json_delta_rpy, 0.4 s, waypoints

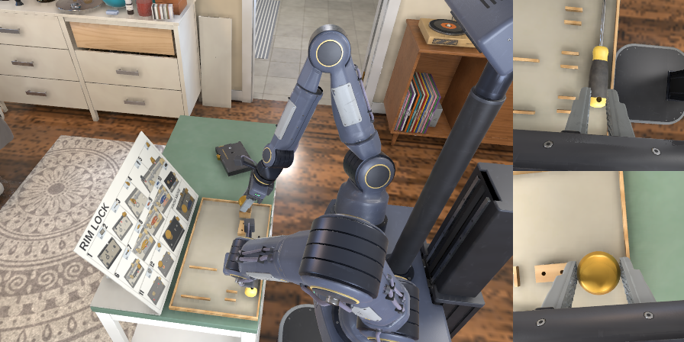R 398 -208 65, 40 0 -91, 0 -100 0, 46. L 344 64 112, -1 -42 -91, -100 0 1, 17. Base. Camera 290 564 948, 7 -72 -69, -99 -12 3

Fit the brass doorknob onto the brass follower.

{"right": {"position": {"x": 1.4, "y": -0.9, "z": 28.8}, "rotation": {"roll": 0.0, "pitch": -0.1, "yaw": 0.0}, "grip": 0.33}, "left": {"position": {"x": -0.1, "y": 0.1, "z": 0.1}, "rotation": {"roll": 0.0, "pitch": -0.1, "yaw": 0.0}}, "base": {"forward": 0.0, "left": -0.1, "turn_left": 0.0}}
